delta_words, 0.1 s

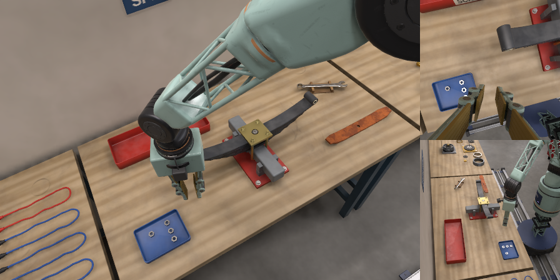R -128 784 417, 2 100 1, 100 -2 9, 28. Base. Camera 960, -7 79 61, 100 9 0

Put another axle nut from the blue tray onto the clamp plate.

R left 33 down 46 near 35 tipnear 1 ccw 10 tipleft 1 B500500500
